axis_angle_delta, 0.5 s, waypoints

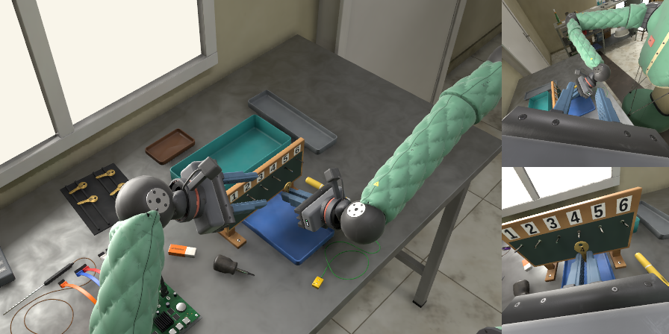R 645 232 99, 88 33 -35, 35 -94 0, 7. L 493 387 337, 12 -91 -39, -89 8 -45, 40. Base. Camera -135 668 1093, 64 -28 -71, -41 -91 -1

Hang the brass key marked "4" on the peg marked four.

right position: 1.3 0.8 0.0; gripper: 0.0
left position: 0.0 0.0 0.0; rotation: 0.48 -0.40 0.78 0.2
base: 0.0 0.0 0.0
